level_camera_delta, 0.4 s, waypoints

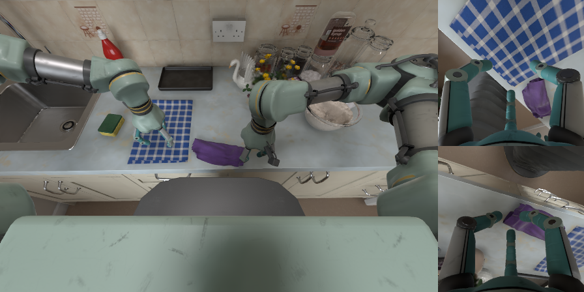R 110 482 249, 0 100 0, -98 0 22, 36, tips 0 -26 146, 22 13 146, -23 13 146. L -209 482 310, 0 100 0, 10 0 99, 73, tips 0 45 146, 39 -22 146, -39 -22 147. Base. Head 0 60. Camera 1483, 0 87 50, 100 0 0

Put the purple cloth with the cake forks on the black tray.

R464507511500439501501t500499500i500500500m500500500 L500501500500500500501t500501500i500500500m500500500 B500500500
